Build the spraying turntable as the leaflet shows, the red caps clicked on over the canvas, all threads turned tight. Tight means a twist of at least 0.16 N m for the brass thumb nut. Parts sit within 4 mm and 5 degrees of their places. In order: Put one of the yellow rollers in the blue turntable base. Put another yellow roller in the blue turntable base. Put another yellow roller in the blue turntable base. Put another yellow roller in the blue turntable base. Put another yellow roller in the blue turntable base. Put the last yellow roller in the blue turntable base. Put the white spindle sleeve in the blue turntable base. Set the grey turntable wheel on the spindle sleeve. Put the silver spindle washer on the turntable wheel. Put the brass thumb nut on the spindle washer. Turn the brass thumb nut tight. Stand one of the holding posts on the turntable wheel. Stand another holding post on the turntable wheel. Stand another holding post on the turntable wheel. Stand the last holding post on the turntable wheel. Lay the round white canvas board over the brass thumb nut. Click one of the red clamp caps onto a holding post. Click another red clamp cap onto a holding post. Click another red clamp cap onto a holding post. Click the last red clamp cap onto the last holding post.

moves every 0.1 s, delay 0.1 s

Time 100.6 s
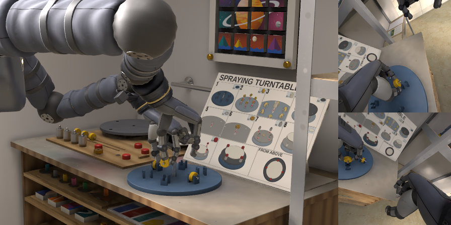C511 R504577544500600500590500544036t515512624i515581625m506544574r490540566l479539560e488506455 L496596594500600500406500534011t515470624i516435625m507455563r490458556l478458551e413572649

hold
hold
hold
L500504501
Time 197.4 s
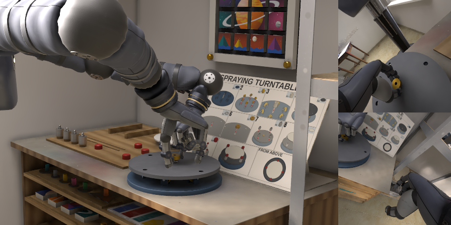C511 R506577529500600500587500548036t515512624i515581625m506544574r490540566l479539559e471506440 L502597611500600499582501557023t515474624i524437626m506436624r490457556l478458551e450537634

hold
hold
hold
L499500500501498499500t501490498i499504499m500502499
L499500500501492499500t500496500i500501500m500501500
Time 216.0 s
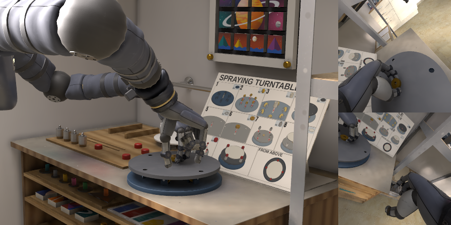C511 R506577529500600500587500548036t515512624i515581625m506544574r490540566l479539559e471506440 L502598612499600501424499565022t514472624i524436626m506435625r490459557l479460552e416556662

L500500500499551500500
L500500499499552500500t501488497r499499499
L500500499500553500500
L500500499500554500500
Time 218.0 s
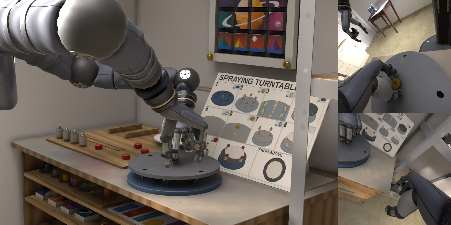C511 R506577529500600500587500548036t515512624i515581625m506544574r490540566l479539559e471506440 L502598612500600501517499598033t515478625i524430626m506431625r490458557l478459552e433547654

L500500500499448499500i499500500
L500499500499449499500r500499503l500500502e465526506
L500499500500450499500r500500502e469540487
L500500500500449499500r500500502l500500502
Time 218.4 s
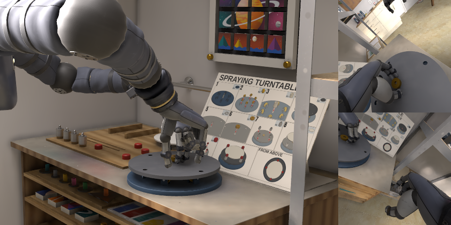C511 R506577529500600500587500548036t515512624i515581625m506544574r490540566l479539559e471506440 L502598612499600500435500576033t515477624i524429625m506429625r490460564l479461557e417554663

L500500501501447500500e487528480
L501500501501446500500l500500502
L501500500501446500500
L501499500501447500500
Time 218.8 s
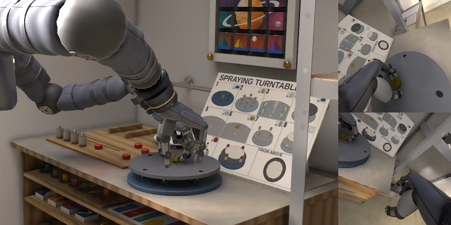C511 R505577529500600500587500548036t515512624i515581625m506544574r490540566l479539559e471506440 L502598612499600499400499507033t515477624i523429625m506429625r490460566l478461559e410568653

L500500500501447500500
L499500500501446500500t500496500i500504500m500504500l501500500e524506458
L499500500501446501500
L500499500501457501500i500504500m500504500
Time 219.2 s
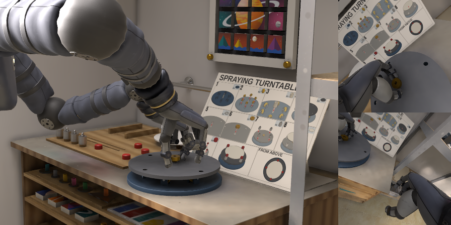C511 R506577529500600500587500548036t515512624i515581625m506544574r490540566l479539559e471506440 L502598612500600498419499441033t515477624i523429625m506429625r490460566l478461560e417574636

L499500499501479501500t500502500i500504500m500504500
Li500504500m500504500
L499500501501502500500i500502500m500504500
L500500500501512500500i500499500m500505500
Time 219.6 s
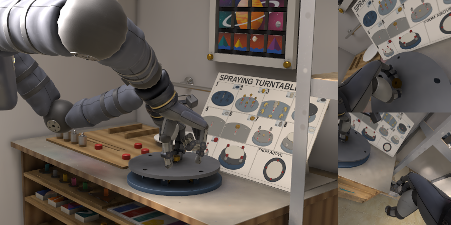C511 R506577529500600500587500548036t515512624i515581625m506544574r490540566l479539559e471506440 L502598612500600499457499410026t515476624i523434625m506435625r490460566l479461560e423574626

L500501500500531501500m500505500e486499529
L500500499500545500500t500497500i500502500m500501500
L500500499500549500500t500492499i500505499m500502498r500500498l500500498
L500500499499550500500t501489498i499507499m500503498r500500497l501500497
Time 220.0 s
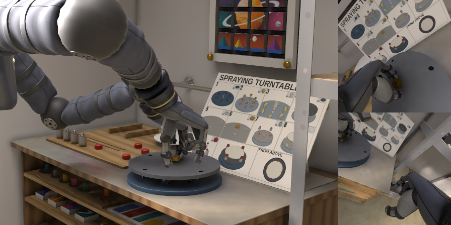C511 R506577529500600500587500548036t515512624i515581625m506544574r490540566l479539559e471505440 L502598612500600500424500435025t515476624i524434625m506438626r490460566l479461560e417573637

L500500498499550500500i499507498m500504498e485483542
L500500498499550500500t501491498i499508498m500506498r500500497l501500497
L499500498499550500500r500500497
L499500498499550500500l500500498
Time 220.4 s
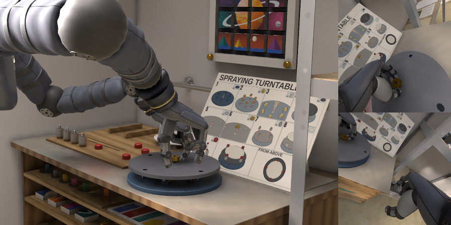C511 R506577529500600500587500548036t515512624i515581625m506544574r490540566l479539559e471506440 L503598612500600501400500505021t515473624i524435626m506438625r490460563l479461557e411567654

L499500499499550500500r500500497l500500498
L499500499499549500500l500500498
L498500499500549500500
L498500499500550501500t502491498m500505498r500499498l500499498
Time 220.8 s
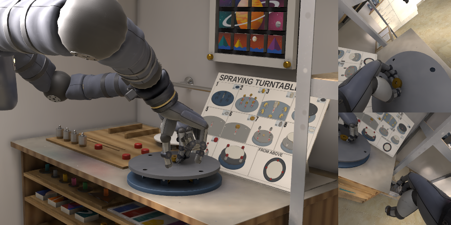C511 R506577529500600500588500548036t515512624i515581625m506544574r490540566l479539559e471506440 L503598612500600500430500572021t514473624i524435626m506438625r490460559l479461554e415557662

L498500499500551501500
L498500499500551501500
L498500500500551501500r499499499l500499499
L498499500500541501500t503492498m500504498
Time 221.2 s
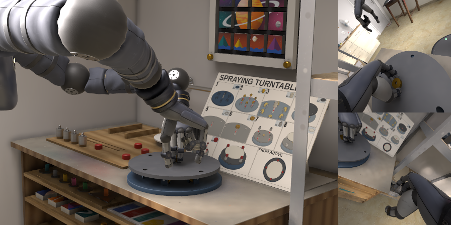C511 R506577529500600500588500548036t515512624i515581625m506544574r490540566l479539559e471506440 L503598612501600500499500600021t514473624i524436626m506438625r490459557l479460552e430550654

L498499500500521500500t503491498m500505498r500499499l500499499
Lt503490498r500499499l500499499
Lm500504499
Lr500499499
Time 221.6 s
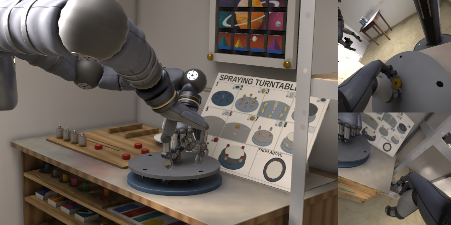C511 R506577529500600500587500548036t515512624i515581625m506544574r490540566l479539559e471506440 L503598611500600499536501593021t515474624i524436625m506439625r490458556l478459551e439546647

L499500500500500500500
hold
hold
hold
L499500500500500500500
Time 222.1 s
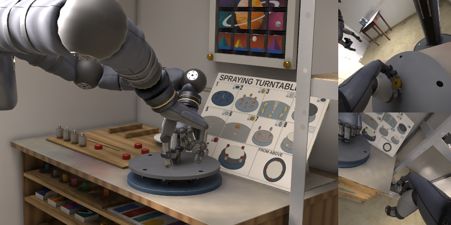C511 R506577529500600500587500548036t515512624i515581625m506544574r490540566l479539559e471506440 L503598611501600499537501593021t515474624i524436625m506439625r490457556l478458550e439546647

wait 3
L499500501501497500500t502492498i499505499m500502499
L499500501501492501500t501497500i500502500m500501500
L499500501501475501500t500501500i500499500m500499500
L499500501501458500500t501502500i500498500m500498500
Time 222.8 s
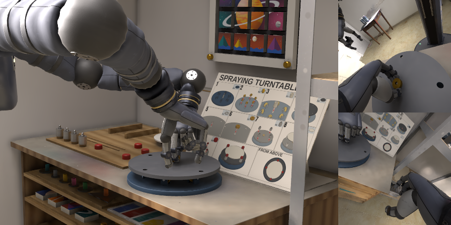C511 R506577529500600500587500548036t515512624i515581625m506544574r490540566l479539559e471506440 L503598611500600499534501594022t515474624i524436626m506439625r490457556l478458550e438546648

L499500502500450500500t501503500i500496500m500497500
L499500501500448500500t501504500i500495500m500496500
L500499501500449499500t500502500m500498499
L501499500500450499500t500499500
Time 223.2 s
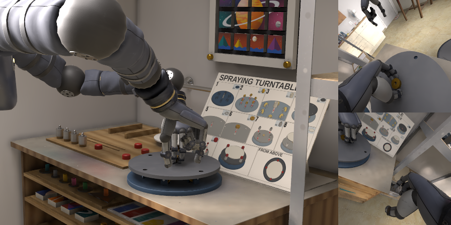C511 R505577529500600500587500548036t515512624i515581625m506544574r490540566l479539559e471506440 L502598612499600501465499594030t515478624i524432626m506433626r490457556l478458550e423554658

L500499500499451499500t500499500
L500499500499452499500t500499500i500499500m500496500r500501502l500501501
L500499499500451499500
L500499499500450500500l500501501
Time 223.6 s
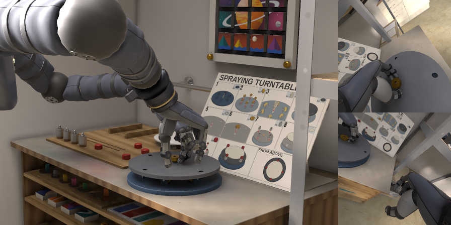C511 R506577529500600500587500548036t515512624i515581625m506544574r490540566l479539559e471506440 L502598612499600500411500546032t515478624i524430626m506432625r490458556l478459551e412560661

L500500499500449500500r500501506l501501504
L501500500501450500500r500501504
L500499500501466500500l501502504
Lr500500502l501501505
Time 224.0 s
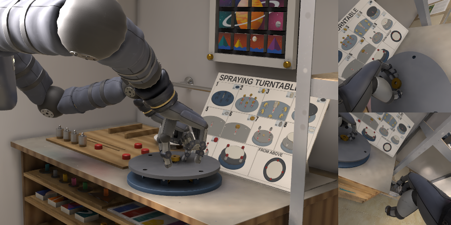C511 R506577529500600500587500548036t515512624i515581625m506544574r490540566l479539559e471506440 L502598612500600499404500472033t515478624i524429626m506429625r490459561l478460554e413569649

L500500500500498500500
L500500500500500500500t500498500i500504500m500502500r500501504
Lt500495500i500506500m500504500
Li500506499m500504500
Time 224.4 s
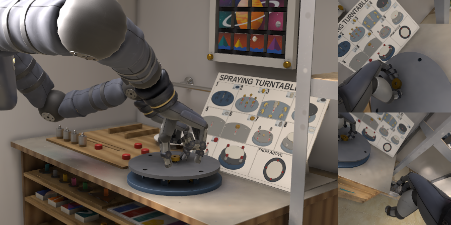C511 R505577529500600500587500548036t515512624i515581625m506544574r490540566l479539559e471506440 L502598612500600499408500461032t515477624i524430626m506430625r490460564l479461559e414570646

L500500500t500496500i500506499m500504500
Lt500501500i500501500m500504500
Lm500504500
Lt500493498i499503499m500502499
Lt501485497i499507498m500505498r500500497l500500498
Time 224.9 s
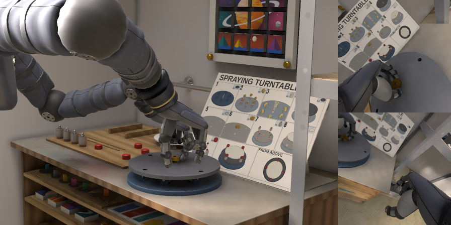C511 R506577529500600500587500548036t515512624i515581625m506544574r490540566l479539559e471506440 L503598612500600500408500461025t515475624i524435626m506435625r490460566l479461559e414570646

Lt501486497
L500500500500506500500t501486497i499507498m500506498r500500497l501500497
L500500500500515500500m500506497r500500497l501499497
L500500500500519500500r500500497
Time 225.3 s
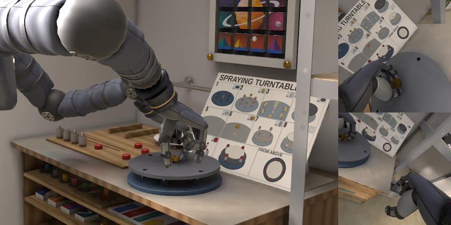C511 R505577529500600500587500548036t515512624i515581625m506544574r490540566l479539559e471506440 L502598612500600500405500468022t515472624i524436625m506435625r490460563l479461557e414570647

L500500500500520500500i498507498r500500497l500500498
L500500500500520500500m500506498r500500497l500500498
L500500500500519500500e497489516
L500500500500519500500r499499498l500499498
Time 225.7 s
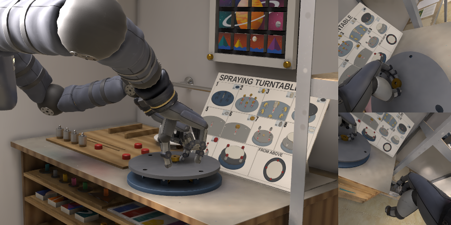C511 R506577529500600500587500548036t515512624i515581625m506544574r490540566l479539559e471506440 L502598612500600500400500497022t516472624i524436625m506435625r491460559l479460554e412567653

L500500500499520500500
L500500500499520500500
L500500500500519500500r500499499l500499499
L500500500500512500500
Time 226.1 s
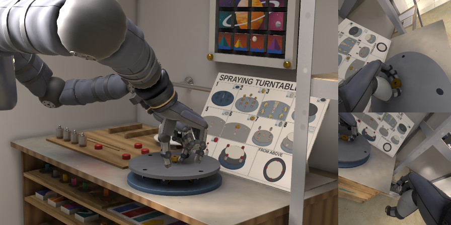C511 R506577529500600500587500548036t515512624i515581625m506544574r490540566l479539559e471506440 L502598612500600500404500527022t516472624i524436625m506435625r490460557l479459552e411562659

L500500500500505500500
Lt498484496i499508498r500498499l500499499
Lt498482494i499509497m500507497
Lt498480494i499510497m500508497
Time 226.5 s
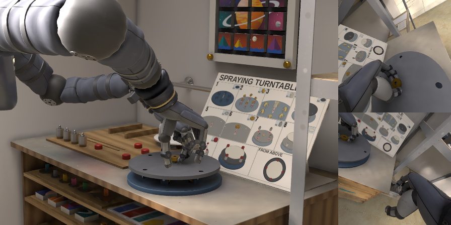C511 R506577529500600500587500548036t515512624i515581625m506544574r490540566l479539559e471506440 L502598612500600500406500534022t517472624i524435625m506436625r490458556l478458551e412560660

hold
hold
L500500500500506499500
L500500500500513499500
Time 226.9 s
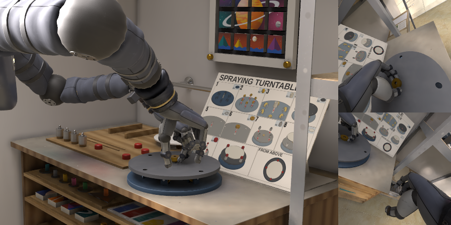C511 R506577529500600500587500548036t515512624i515581625m506544574r490540566l479539559e471506440 L502598612500600500406500534021t517472624i524436625m506436625r490457556l478458551e412561660

L501500500500516500500
L501500500500517500500
L501500500500512500500
Lt496481493
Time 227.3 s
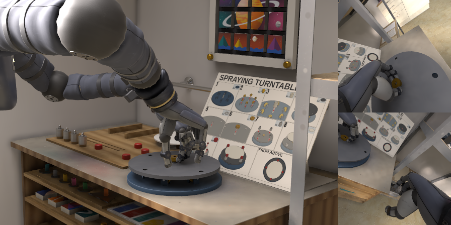C511 R505577529500600500587500548036t515512624i515581625m506544574r490540566l479539559e471506440 L502598612500600500417500556021t518472624i524436625m506436625r490457556l478458551e413558662

hold
Lt494481493
hold
hold
L500500500500510500500
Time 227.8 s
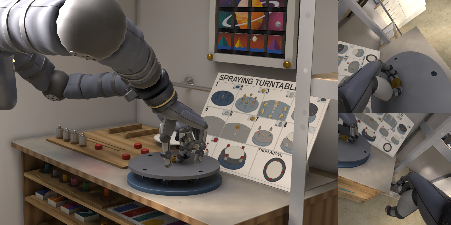C511 R505577529500600500587500548036t515512624i515581625m506544574r490540566l479539559e471506440 L502598612500600500418500557021t518472624i524436625m506436625r490457556l478458551e413557662

L500500500500520500500
L501500500500523500500
L501500500500523500500t493481494
L501500500500523500500
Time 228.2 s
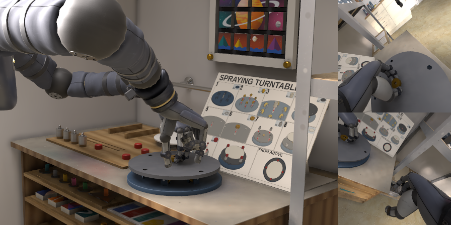C511 R505577529500600500587500548036t515512624i515581625m506544574r490540566l479539559e471506440 L502598612500600500433500574020t519471624i524437625m506436624r490457556l478458551e416555662

L501499500500522500500
L501499500500514500500t490481494
L501500500500506500500
Lt488481493
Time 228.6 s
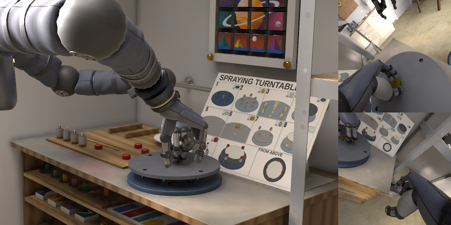C511 R506577529500600500587500548036t515512624i515581625m506544574r490540566l479539559e471506440 L502598612500600500456500590020t520471624i524436625m506437624r490457556l478458551e420553661

hold
hold
L501500500500508500500
L501500500500515500500
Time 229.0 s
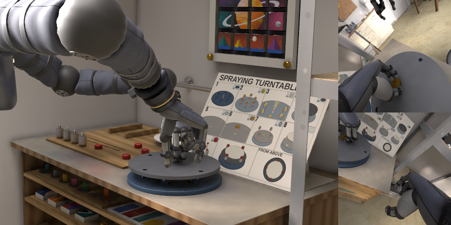C511 R505577529500600500587500548036t515512624i515581625m506544574r490540566l479539559e471506440 L502598612500600500457500590020t520471624i524436625m506437624r490457556l478458551e421553660

L501500499500518500500
L501500499500517500500
L502499500500511500500
Li499508498
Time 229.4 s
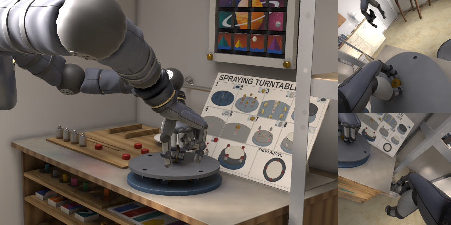C511 R505577529500600500587500548036t515512624i515581625m506544574r490540566l479539559e471506440 L502598612500600499479501598020t521471624i524436625m506436624r490457556l478458551e425552658

hold
hold
L502500499501508500500
L502500499501516500500
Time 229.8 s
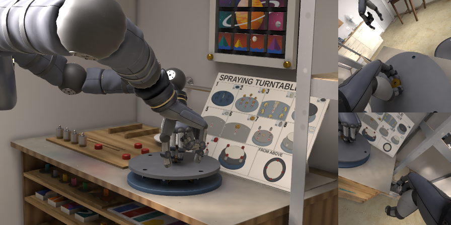C511 R505577529500600500587500548036t515512624i515581625m506544574r490540566l479539559e471506440 L502598612500600499483501599019t522470624i524437625m505436624r490457556l478458551e426552657

L502500499500518500500
L501500499500517500500
L503499500500511499500i500504499
hold
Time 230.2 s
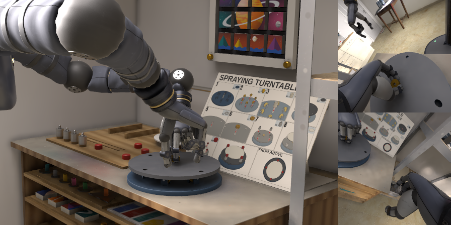C511 R505577529500600500587500548036t515512624i515581625m506544574r490540566l479539559e471506440 L501598612500600499507501600016t523469623i524440625m506436625r490457556l478458551e431550654

hold
hold
L501501500500500500500
hold
hold
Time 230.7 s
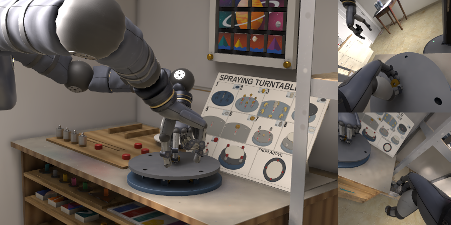C511 R505577529500600500587500548036t515512624i515581625m506544574r490540566l479539559e471506440 L501598612500600499508501600016t522468623i524440625m506435625r490457556l478458551e431549654

L503500499
L501500500500500500500
hold
Lt488486495i499502499m500510496
